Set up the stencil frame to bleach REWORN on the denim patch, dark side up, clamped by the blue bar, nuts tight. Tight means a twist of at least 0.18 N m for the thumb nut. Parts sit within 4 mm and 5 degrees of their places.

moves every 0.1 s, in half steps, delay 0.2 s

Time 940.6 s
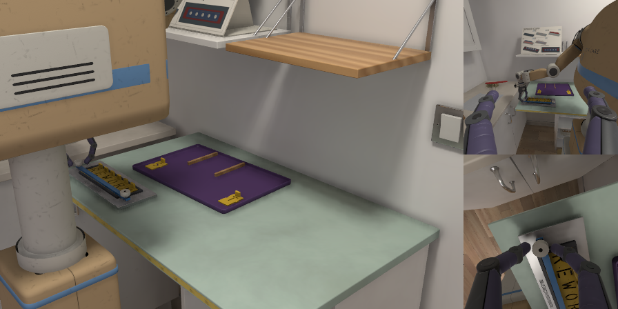C521 R387643603500600500589499546030t500476646i500523647e425571550 L327542476567506574574498433126t500575646i500426647e313559383

R504496500500380502500
R504496500498380502500
R504498500498380502500
R504498498498382502500
R504498498498378502500
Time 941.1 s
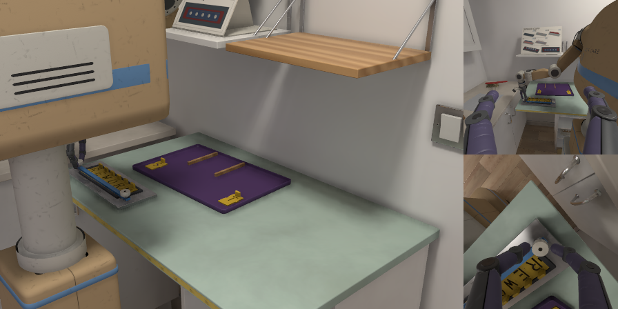C521 R387643603501600500497500600030t500476646i500523647e431574552 L327542476567506574574498433126t500575646i500426647e313559383

R504498500498380502500
R502498500498380502500
R502496500498378502500e503474536
R502496500498380502500
R504496500498380502500
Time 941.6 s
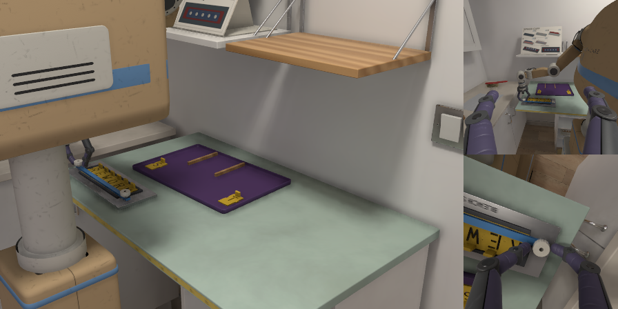C521 R387643603501600500405500532030t500476646i500523647e434571558 L327542476567506574574498433126t500575646i500426647e313559383

R504496498498378500500
R504496498500378500500
R504496498498380502500
R504496500498380502500
R504496500498378500500t500505500i500495500
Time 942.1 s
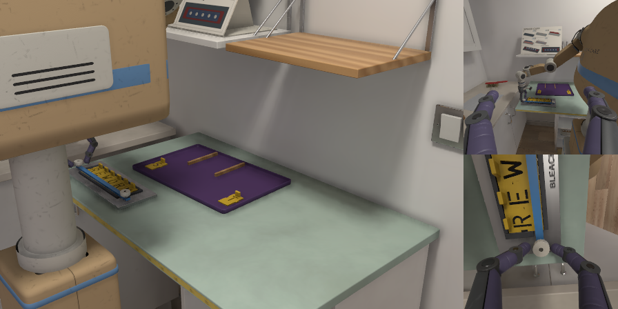C521 R387643603501600501422501437030t500476646i500523647e433565565 L327542476567506574574498433126t500575646i500426647e313559383

R504496498500378500500
R502496498500406500500t500505500i500495500
R504496498500454500500t500502500i500501500
Rt500503499i500494498
Rt500506498i500489496
